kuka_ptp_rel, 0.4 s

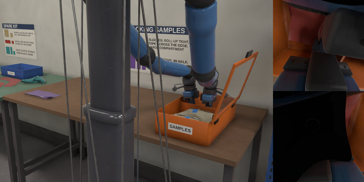R joints -12 30 53 -1 -80 -77, 600 -106 36, 5 0 -100, 100 -1 5, 4. L joints -20 38 38 7 -70 -72, 609 -9 38, 6 -14 -99, -100 0 -6, 3. Torso joints 792. Base. Camera -797 -551 560, 81 53 -27, 55 -84 0

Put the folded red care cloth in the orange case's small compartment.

R: PTP_REL {A1 -0.05, A2 -0.06, A3 0.07, A4 0.00, A5 0.02, A6 0.05}
R: GRIP(0.3)
L: PTP_REL {A1 0.05, A2 -0.55, A3 1.21, A4 -0.02, A5 -0.63, A6 0.03}
L: GRIP(1.6)
